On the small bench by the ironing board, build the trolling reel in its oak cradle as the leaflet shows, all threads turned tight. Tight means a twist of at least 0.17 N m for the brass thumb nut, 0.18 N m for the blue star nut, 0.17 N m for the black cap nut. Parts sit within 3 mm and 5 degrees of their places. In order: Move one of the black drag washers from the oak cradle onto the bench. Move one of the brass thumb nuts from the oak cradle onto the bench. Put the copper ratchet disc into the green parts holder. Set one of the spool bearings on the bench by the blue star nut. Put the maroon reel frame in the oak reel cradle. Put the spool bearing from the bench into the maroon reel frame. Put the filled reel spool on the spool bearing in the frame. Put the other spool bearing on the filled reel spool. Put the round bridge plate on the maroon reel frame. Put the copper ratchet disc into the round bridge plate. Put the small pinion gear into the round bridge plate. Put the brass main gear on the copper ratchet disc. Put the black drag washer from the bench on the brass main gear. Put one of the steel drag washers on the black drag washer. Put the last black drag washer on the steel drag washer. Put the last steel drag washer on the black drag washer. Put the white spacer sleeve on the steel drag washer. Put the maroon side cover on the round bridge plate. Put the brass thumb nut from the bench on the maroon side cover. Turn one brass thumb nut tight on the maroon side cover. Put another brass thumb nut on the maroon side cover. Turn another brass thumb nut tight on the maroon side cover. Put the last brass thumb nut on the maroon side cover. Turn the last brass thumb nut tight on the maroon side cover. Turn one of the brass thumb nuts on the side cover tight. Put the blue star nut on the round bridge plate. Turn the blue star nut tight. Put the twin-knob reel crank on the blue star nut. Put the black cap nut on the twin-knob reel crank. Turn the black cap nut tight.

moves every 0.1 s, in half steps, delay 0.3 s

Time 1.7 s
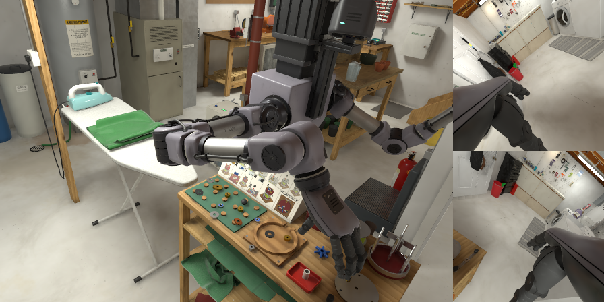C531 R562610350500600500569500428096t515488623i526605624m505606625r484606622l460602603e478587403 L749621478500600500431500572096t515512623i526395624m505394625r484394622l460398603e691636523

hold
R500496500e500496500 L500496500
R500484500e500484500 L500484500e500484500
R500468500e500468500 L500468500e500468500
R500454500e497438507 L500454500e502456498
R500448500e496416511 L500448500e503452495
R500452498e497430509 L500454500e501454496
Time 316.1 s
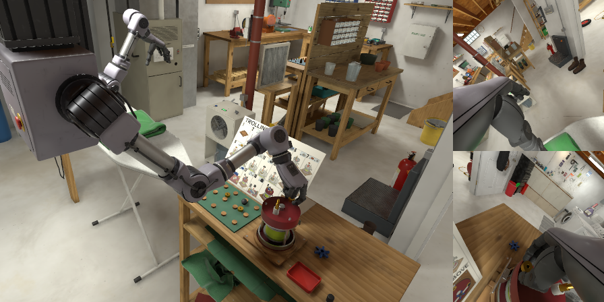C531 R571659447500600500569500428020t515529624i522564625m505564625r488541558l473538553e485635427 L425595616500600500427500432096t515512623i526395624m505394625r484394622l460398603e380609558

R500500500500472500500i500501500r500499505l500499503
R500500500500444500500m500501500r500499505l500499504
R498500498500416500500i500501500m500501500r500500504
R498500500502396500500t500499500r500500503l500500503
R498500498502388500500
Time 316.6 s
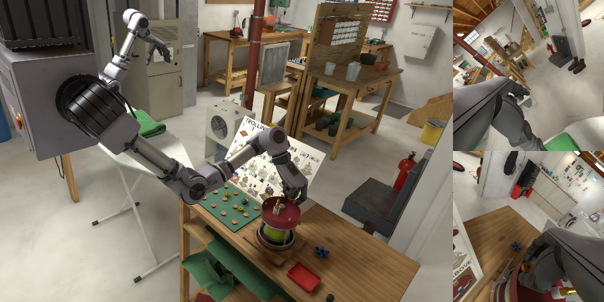C531 R571659447500600500578500437023t515528624i522566625m505565625r489540561l473538555e485636426 L425595616500600500427500432096t515512623i526395624m505394625r484394622l460398603e380609558

R498498500502386500500r500500502l500500502
R498498500502386502500
R500498500502382502500
R500498498502384502500
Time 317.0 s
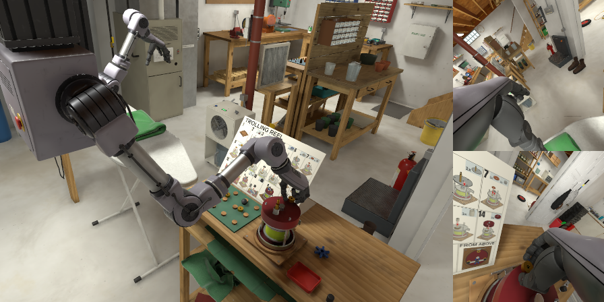C531 R571659447500600499600500505024t515527624i522567625m505566625r489540565l473537559e482641408 L425595616500600500427500432096t515512623i526395624m505394625r484394622l460398603e380609558

R498500498502386502500
R499498496504386501500
R502498498504388501500
R504498497502388502500
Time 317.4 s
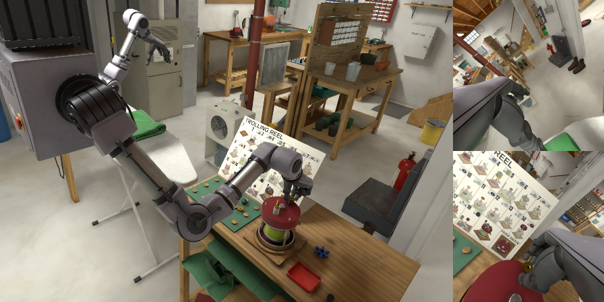C531 R570659447500600498563502578024t515527624i522567625m505566625r489540566l473537559e490634387 L425595616500600500427500432096t515512623i526395624m505394625r484394622l460398603e380609558

R502498500502388502500t500501500i500498500m500499500
R500496500502402502500i500499500m500500501
R498496502500428502500t501507499i500496499m500497499l500500499
R496498503498482502500t500501500i500498500m500499500l500501500
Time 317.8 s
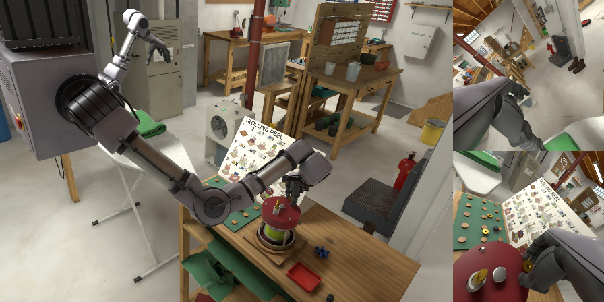C531 R571659446501600499487501599024t515527624i522567625m505566625r489540566l473537559e501624391 L425595616500600500427500432096t515512623i526395624m505394625r484394622l460398603e380610558

R498500500498538502500t500501500i500499500
R498502498498582502500t500509498i500496499m500496499r500500499l500500499
R498500502500604500500t501516495i499492498m500492497r500500497l500500497
R496500503500614500500t501515495
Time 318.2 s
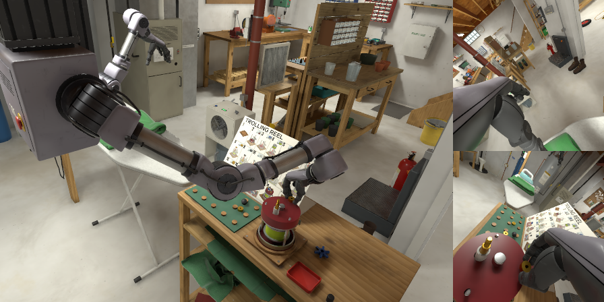C531 R571659446500600500457500590020t515529624i522564625m505565625r489540566l473538559e508615406 L425595616500600500427500432096t515512623i526395624m505394625r484394622l460398603e380609558

R497500505502614500500t502513496m500494498r500500497
R499500504502614500500t503511497m500495498r500500497l500500498
R499500504502616498500t503510498i500495499m500496499l500500498
R501500504502614498500t503509498r500500497l500500498
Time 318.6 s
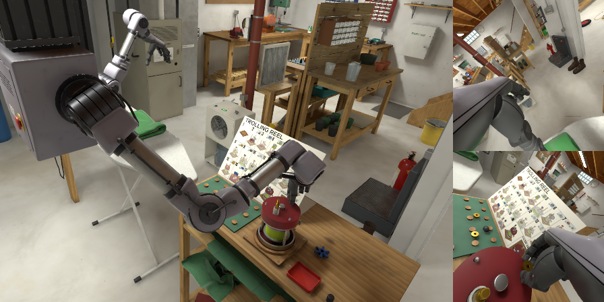C531 R570659446500600498527502596016t514532623i522562625m505562624r489540563l473538556e498626388 L425595616500600500427500432096t515512623i526395624m505394625r484394622l460398603e380609558

R501500504500616498500t502508498i500496499m500497499r500501497l500501498
R503500504500616500500t502506498i500497499m500498499l500501498
R503500504498616500500t502505499i500498499m500499500r500501498l500501498
R503500504498616500500t502504499r500501499l500501499
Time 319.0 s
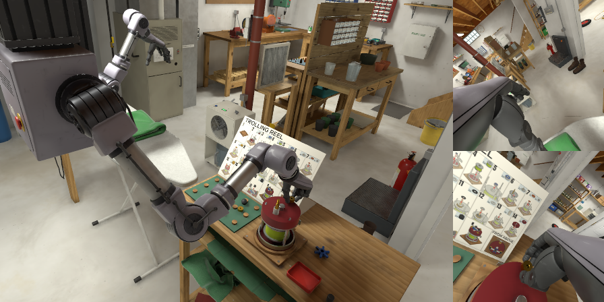C531 R571659447500600500589500546016t515531624i522563625m505562625r489540560l473538554e487637390 L425595616500600500427500432096t515512623i526395624m505394625r484394622l460398603e380609558

R503500504498612498500t501503499i500499499r500501500
R501500504496600499500t500501500i500499500m500499500r500500501l500500501
R500498502496572501500t500501500i500500501m500500499
R500498502498516500500t500499500i500501500m500500499
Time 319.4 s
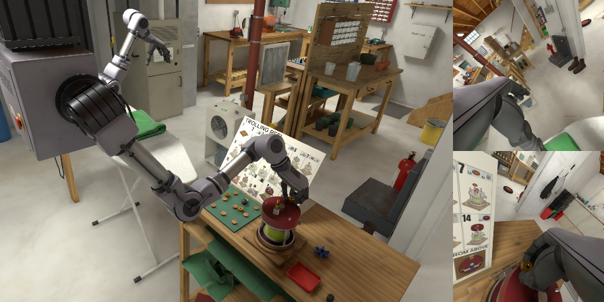C531 R571659447499600501594501466017t515530624i522562625m505562625r488542557l472539552e482641413 L425595616500600500427500432096t515512623i526395624m505394625r484394622l460398603e380610558

R498500502498462500500i500501500m500500499
R498502498498420500500t500498500i500502500m500500499
R498500500500398500500i500502500m500501500
R498500498502388500500m500501500
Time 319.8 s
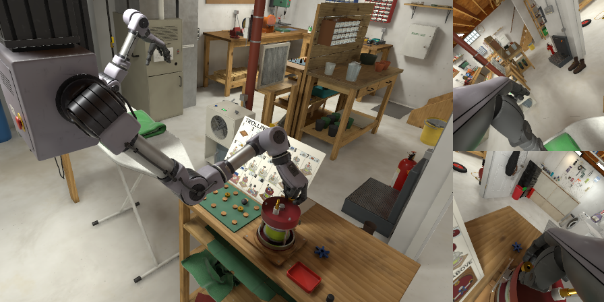C531 R571659447500600500578500438019t515529624i522563625m505564625r488542558l472539553e485636425 L425595616500600500427500432096t515512623i526395624m505394625r484394622l460398603e380609558

R498500500502384500500i500501500
R498498500502386500500i500501500r500499502l500499501
R498498500502386502500i500501500m500501500r500499504l500499504
R500498498502386502500i500501500m500501501r500499505l500499504
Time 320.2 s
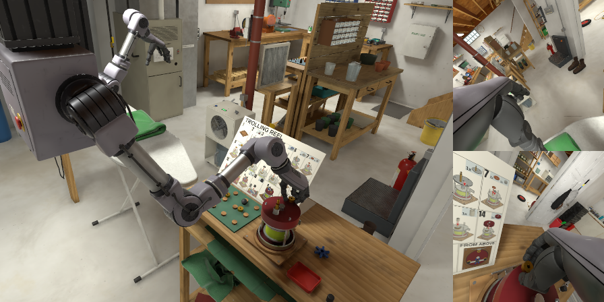C531 R571659447500600499600500506022t515528624i522565625m505565624r488542558l472539553e482641408 L425595616500600500427500432096t515512623i526395624m505394625r484394622l460398603e380609558

R499498496502384502500m500501501r500499505l500499504
R501498496502384502500l500499503
R502498498503388504500r500500503
R504498497503386504500l500500501
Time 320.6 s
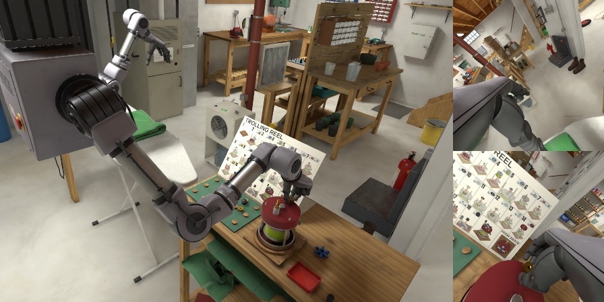C531 R570659447500600498563501578023t515528624i522566625m505566625r489540563l473538557e489635388 L425595616500600500427500432096t515512623i526395624m505394625r484394622l460398603e380609558

R502496498502388502500t500501500i500499500m500498500
R500496500502402502500t501502500m500499500
R498498502500428502500t501509498i500496499m500495498r500500498l500500499
R498498502498484502500t500502500i500498500m500498500r500499500l500500501
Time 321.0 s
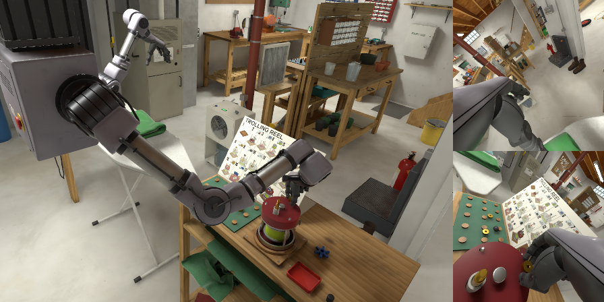C531 R571659446500600499488501599023t515528624i522566625m505566625r489540566l473537559e501624392 L425595616500600500427500432096t515512623i526395624m505394625r484394622l460398603e380609558

R498500500498538502500t500505499i500498500m500497499r500500499l500501500
R498502500498582502500t501512497i500496499m500496499r500500498l500500498
R498500500500604500500t502516495i499493498m500494497r500500497
R496500503502612500500t502512496i500494498m500495498r500500497l500500497
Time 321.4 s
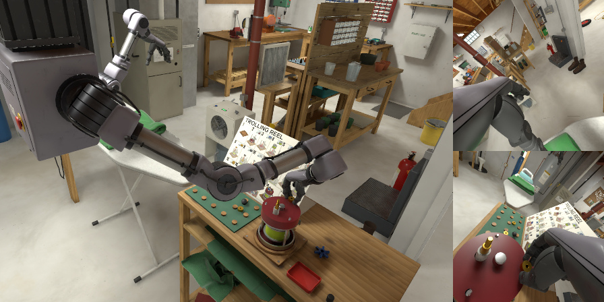C531 R571659446500600500457500590019t515529624i522564625m505563625r489540565l473537559e508615406 L425595616500600500427500432096t515512623i526395624m505394625r484394622l460398603e380609558

R497500505502614500500t502511497m500494498r500500497l500500498
R497500507502616500500t503510498m500495499r500500497l500500498
R499500506502614500500t503509498i500496499r500500497l500500498
R501500504502616500500r500501497l500500498
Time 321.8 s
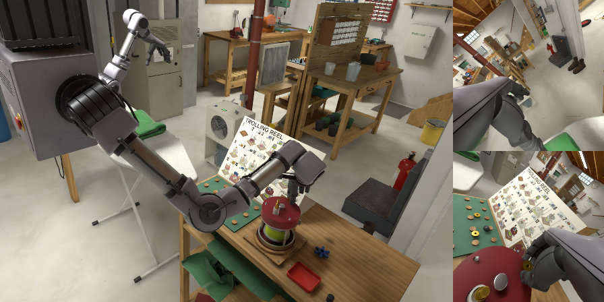C531 R571659446500600499528501596015t514532623i522563625m505562624r489540562l473538557e498626388 L425595616500600500427500432096t515512623i526395624m505394625r484394622l460398603e379609558

R501500504500616498500t504508498i500498500m500497499r500501497l500501498
R501500504500618498500t503506499m500498499l500501498
R501500504498616500500t503505499i500499500r500501499
R503500504498618500500t502503499m500499499r500501500l500501499
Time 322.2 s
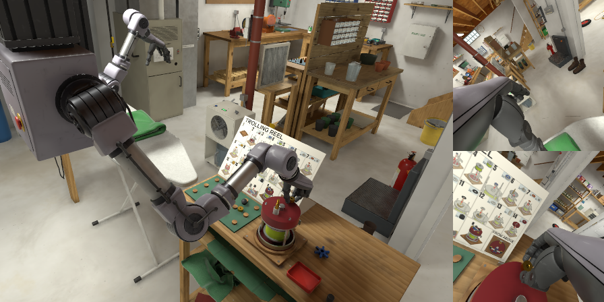C531 R571659447499600500589501545016t514531624i522563625m505561625r488541559l473538554e487637390 L425595616500600500427500432096t515512623i526395624m505394625r484394622l460398603e380609558

R503500504498612500500t501502500i500499500r500501501
R501500504496596499500t500501500i500499500m500499500r500500501
R501498504496578499500t500501500i500501500m500500501r500499500l500499501
R500500502498546500500t500500499
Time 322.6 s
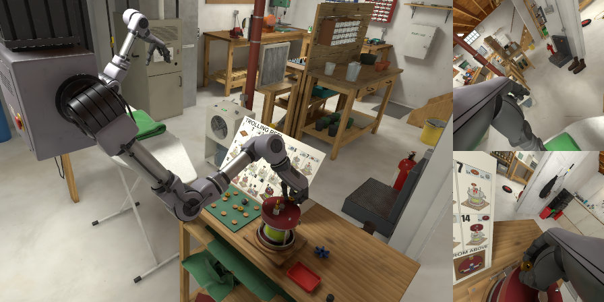C531 R571659447499600501594501466017t515530624i522563625m505562625r488542557l473539552e482641413 L425595616500600500427500432096t515512623i526395624m505394625r484394622l460398603e380610558

R500500500t500499500i500502500m500500499
Ri500502500m500500499
R498500500498500500500t500498500i500502500m500502499
hold
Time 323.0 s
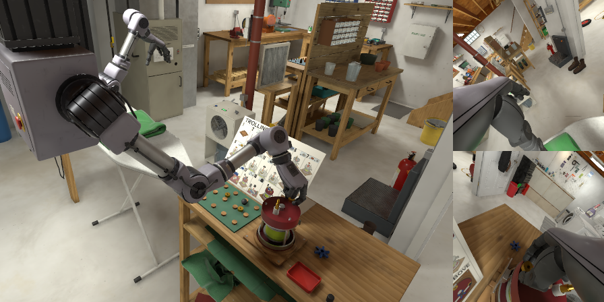C531 R571659447500600501569500428019t515530624i522564625m505564626r488541557l473538553e485635427 L425595616500600500427500432096t515512623i526395624m505394625r484394622l460398603e380610558

R500500500
R500500500500496500500
R500500500500474500500r500499504l500500503
R500500500500444500500i500501500r500499506l500499504
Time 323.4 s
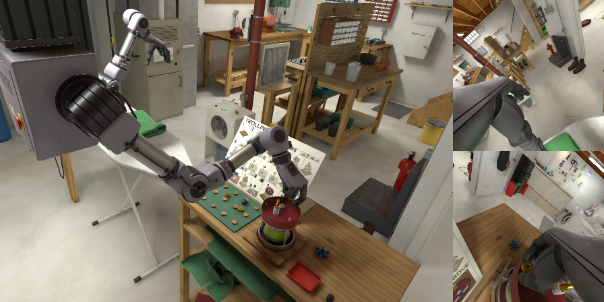C531 R571659447500600500569500428023t515528624i522566625m505566625r488541557l473538553e485635427 L425595616500600500427500432096t515512623i526395624m505394625r484394622l460398603e380609558

R500500498500416500500m500501500l500499504
R498500500502396500500r500500504l500500503
R498500500502388500500r500500503l500500502
R498500500502386500500l500500502
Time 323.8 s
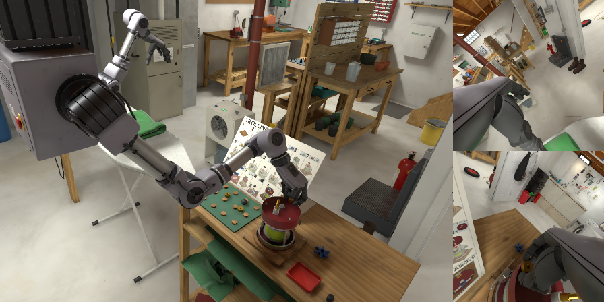C531 R571659447500600500586500449023t515528624i522566625m505566625r489540562l473538556e484638423 L425595616500600500427500432096t515512623i526395624m505394625r484394622l460398603e380609558

R498498498502384500500
R498498498502386502500r500500501
R498498498502386502500
R500498498502386502500
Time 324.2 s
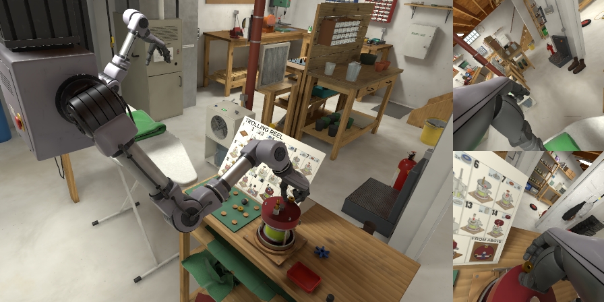C531 R571659447500600499597500526024t515528624i522567625m505567625r489540565l473537559e483641402 L425595616500600500427500432096t515512623i526395624m505394625r484394622l460398603e380609558

R500498498502386502500
R502498498504384501500
R502498498502384502500
R502498498502390502500t500501500i500499500m500499500
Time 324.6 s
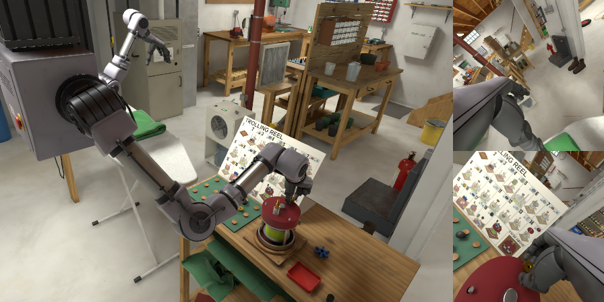C531 R570659447500600498547502588024t515528624i522567625m505567625r489540566l473537559e492632385 L425595616500600500427500432096t515512623i526395624m505394625r484394622l460398603e380609558

R498498500501402504500t500503500i500499500m500496500
R498498500500428502500t501507498i500497499m500497499r500500499l500500499
R498498502500482502500t501509498i500496499m500497499r500500498l500500498
R498500502498538500500t501510498i500495499m500497499r500500497l500500497
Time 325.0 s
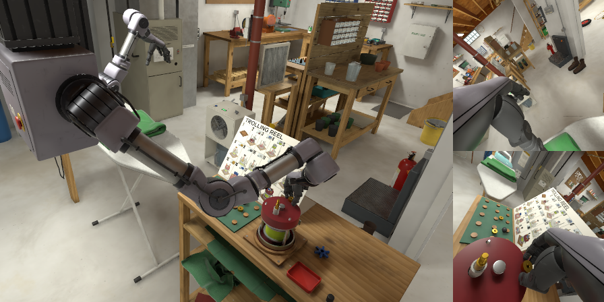C531 R571659446501600500469500595023t515528624i522567625m505566625r489540566l473537559e504621397 L425595616500600500427500432096t515512623i526395624m505394625r484394622l460398603e380610558

R498502500498582500500t500510497i500496499r500500497
R496500503500604500500t501510497i500496499m500497499r500500497l500500498
R497500505502612502500t502512497i500495499m500496499l500501498
R497500507502616500500t502512497m500495498r500501497
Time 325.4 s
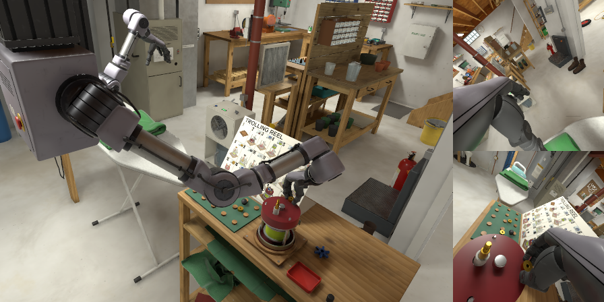C531 R571659446500600499469501595017t515531624i522563624m505563624r489540564l473537557e507617403 L425595616500600500427500432096t515512623i526395624m505394625r484394622l460398603e380609558

R499500506502616500500t503514496i500495499m500494498l500501498
R499500506502616498500t503516495i499493498m500494498r500501497l500501498
R501500504502618498500t503515496i500494499
R501500504502618498500t503513497i500495499m500496499r500501498l500501498
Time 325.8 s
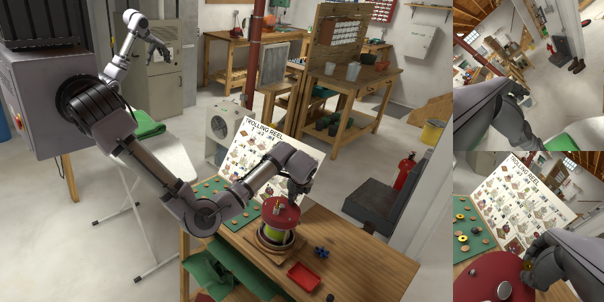C531 R570659446499600498546502589016t514532624i522562625m505562624r489540560l473538555e495628385 L425595616500600500427500432096t515512623i526395624m505394625r484394622l460398603e379609558

R501500504500616498500t503511497i500496499r500501498l500501498
R501500504498616500500t502509497i500497499m500497499
R503500504498616500500t502507498i500498499m500498499r500501498
R503500504498614498500t501504499i500499500m500499500r500501499
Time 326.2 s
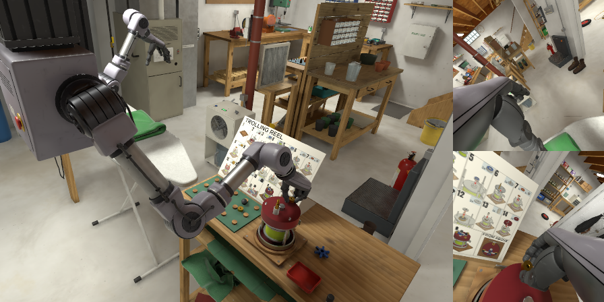C531 R570659447499600501596501526016t515532624i522562625m505562624r488541558l472539553e485639395 L425595616500600500427500432096t515512623i526395624m505394625r484394622l460398603e380609558

R501500504498598498500t500502500r500500501
R500498502498572498500t500501500i500500501m500500501
R500500502498518500500t501500500i500501500m500500499r500499501
R500502502498464500500t501500500
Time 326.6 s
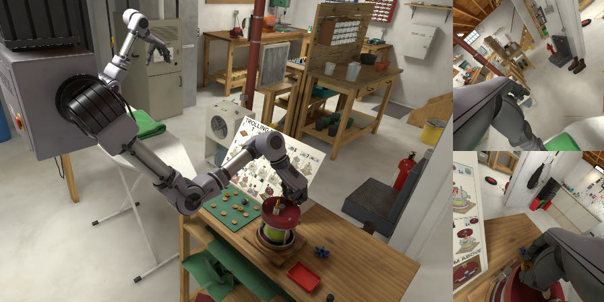C531 R571659447499600501586501449017t515531624i522563625m505563625r488543556l472540551e483640418 L425595616500600500427500432096t515512623i526395624m505394625r484394622l460398603e380610558

R498502498498420500500t500499500i500501499m500500499
R498500500500398500500t500498500i500502500m500502500
R498500500502388500500i500501500
R498498500502384500500
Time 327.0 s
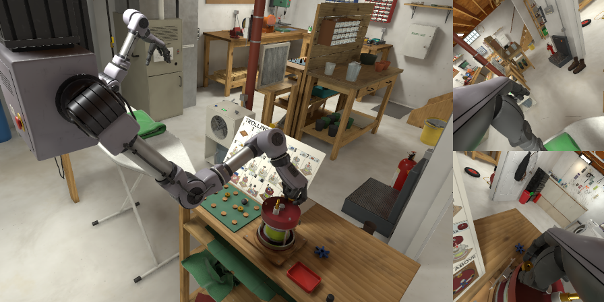C531 R571659447499600500586500449019t516530624i522564625m505564624r488542557l472540551e484638423 L425595616500600500427500432096t515512623i526395624m505394625r484394622l460398603e380609558

R498498498502384500500t499498500m500499500l500500501
R498498498502384502500m500499500
R498498498502384502500i500501500r500499504l500499503
R499500496502388502500t500499500m500501500r500499505l500498505
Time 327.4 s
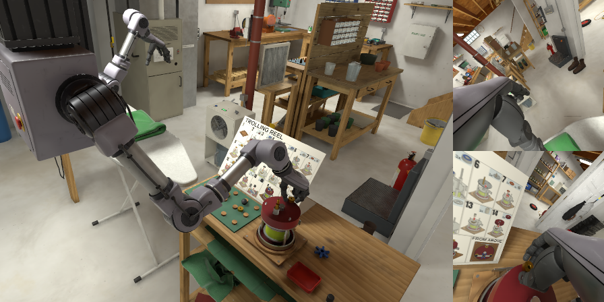C531 R570659447500600499597501526022t516529624i522565625m505566625r488542557l472540551e483641402 L425595616500600500427500432096t515512623i526395624m505394625r484394622l460398603e380609558

R501498496504388501500r500499506l500498505
R501498496504386501500r500499504l500499504
R502498498502384502500
R502498500500388502500t500501500i500499500r500500503l500500502
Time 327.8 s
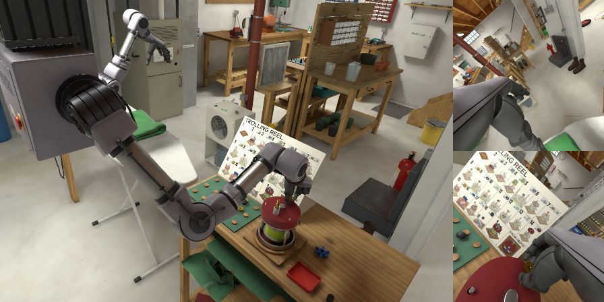C531 R570659447500600498547502588023t515528624i522566625m505566625r489541561l473538555e492632386 L425595616500600500427500432096t515512623i526395624m505394625r484394622l460398603e380609558

R500498500501402504500i500499500m500499501
R498498500500430502500t500508498i500497499m500498499r500500501
R498498500500484502500t501510498i500496499m500496499r500500498l500500498
R500500500498538500500t501510498i500495499r500500497
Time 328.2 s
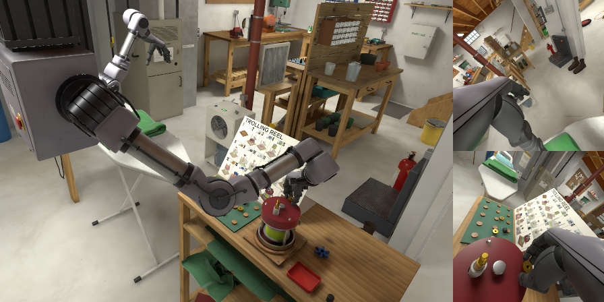C531 R570659447501600500468501595024t515527624i522566625m505566625r489540565l473538559e504621397 L425595616500600500427500432096t515512623i526395624m505394625r484394622l460398603e380610558

R498502500498584500500t501511497m500497499r500500497
R496500503500606500500t501511497i500496499m500496499r500500497l500500498
R497500505502612500500t501512497i500495499r500500497l500500498
R497500507502614500500t502512497m500495499l500500498
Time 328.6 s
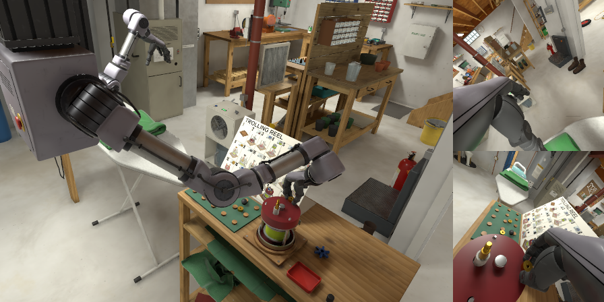C531 R571659446500600499469501595017t515531624i522563624m505563624r489540564l473538557e507617403 L425595616500600500427500432096t515512623i526395624m505394625r484394622l460398603e380609558

R499500506502616500500t503514496i500494499m500494498r500501497l500500498
R499500504502616500500t503515495l500500498
R501500504502618498500t503513496m500495498r500501497l500501498
R501500504500616498500t502511497i500496499m500496499r500501498l500501498
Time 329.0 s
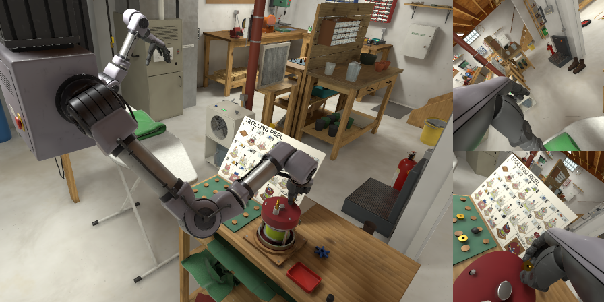C531 R570659447499600499546502589016t514531624i522562625m505563624r489540560l473538555e495628385 L425595616500600500427500432096t515512623i526395624m505394625r484394622l460398603e379609558

R501500504500618498500t502509498i500497499m500497499r500501498l500501498
R503500504500618498500t502508498r500501499
R503500504498618498500t502507498i500498499m500497499r500501499l500501499
R503500504498614500500t501505499m500498500
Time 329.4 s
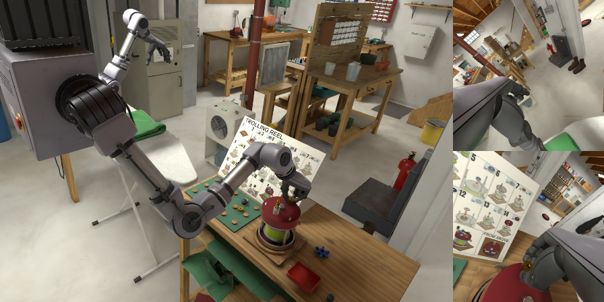C531 R570659447499600500596501527016t515532624i522562625m505563624r488542557l473539553e485639395 L425595616500600500427500432096t515512623i526395624m505394625r484394622l460398603e380610558

R500500502498596498500t500502500i500499500m500499500
R500500502498578498500t499500500i500500501m500501500r500499501l500499501
R500500502498546500500t500499500i500501501
R500500500498518500500i500501500
